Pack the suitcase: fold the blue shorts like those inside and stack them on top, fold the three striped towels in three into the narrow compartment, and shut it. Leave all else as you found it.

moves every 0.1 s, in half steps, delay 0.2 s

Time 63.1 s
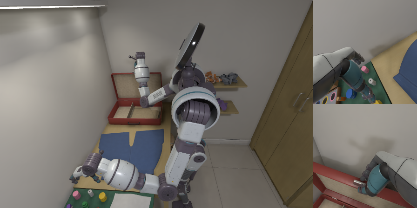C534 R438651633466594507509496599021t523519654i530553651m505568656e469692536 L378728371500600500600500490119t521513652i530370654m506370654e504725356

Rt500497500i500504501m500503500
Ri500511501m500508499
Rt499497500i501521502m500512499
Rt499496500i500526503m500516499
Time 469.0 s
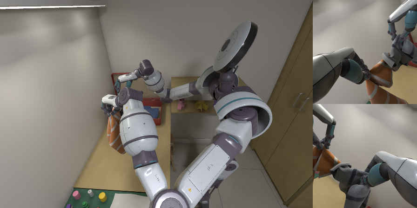C534 R434627469459591494410459485000t526552653i524574657m506566652e517679536 L428627413466593518582538457000t533451653i532430657m506444651e503638294

hold
hold
hold
hold
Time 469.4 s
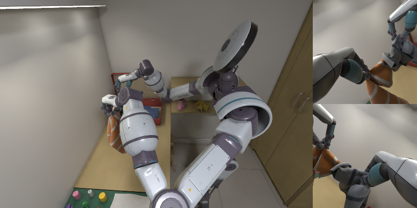C534 R434627469459591494410459485000t526552653i524574657m506566652e517679536 L428627413466593518582538457000t533451653i532430657m506444651e503638294

hold
hold
hold
hold
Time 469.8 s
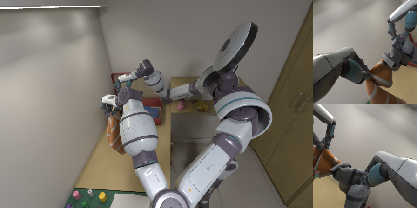C534 R434627469459591494410459485000t526552653i524574657m506566652e517679536 L428627413466593518582538457000t533451653i532430657m506444651e503638294

hold
hold
hold
hold
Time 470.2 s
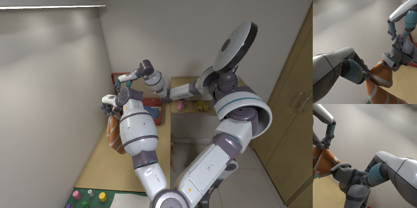C534 R434627469459591494410459485000t526552653i524574657m506566652e517679536 L428627413466593518582538457000t533451653i532430657m506444651e503638294

hold
hold
hold
hold
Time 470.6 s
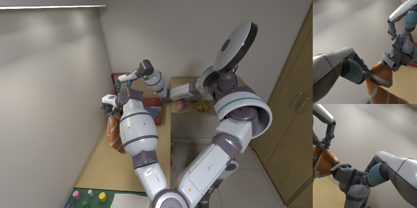C534 R434627469459591494410459485000t526552653i524574657m506566652e517679536 L428627413466593518582538457000t533451653i532430657m506444651e503638294

hold
hold
hold
hold
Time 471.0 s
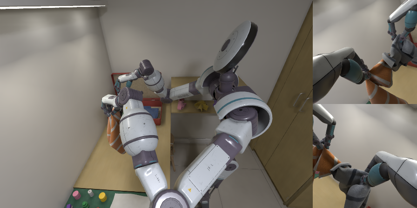C534 R434627469459591494410459485000t526552653i524574657m506566652e517679536 L428627413466593518582538457000t533451653i532430657m506444651e503638294

R503488495500496500500 L504502499502502500500
R505476489500490502500 L509506498502502502500
R506468483500484502500 L511512496501504504500
R507464479500480502500 L513518497502506502500
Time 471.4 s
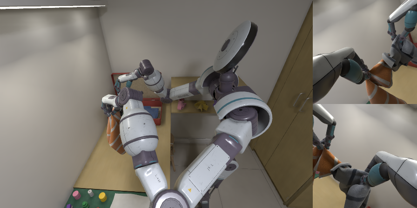C534 R434626469459591493411458484000t526552653i524574657m506566652e516678536 L429628413466592518581538456000t533451653i532430657m506444651e504638293

R507456477500476502500 L515524497503506503500
R508454475497474503500 L515524497503506505500
R510454476497474503500 L515526495503506505500
R510454476498474502500 L515524495503506505500
